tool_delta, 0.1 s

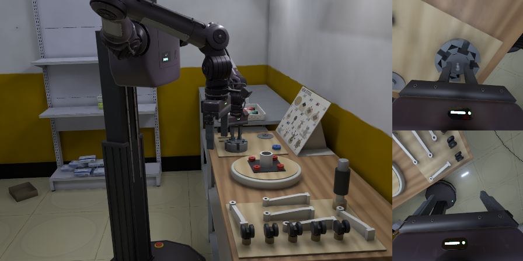R 53 356 1043, 0 100 0, -39 0 -92, 110. L 187 624 1832, 0 100 0, -94 0 -35, 30. Base. Camera 693, -1 30 95, 100 3 0

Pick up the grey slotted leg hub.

R500500500500500500500 L500500505500500500500 B500500500
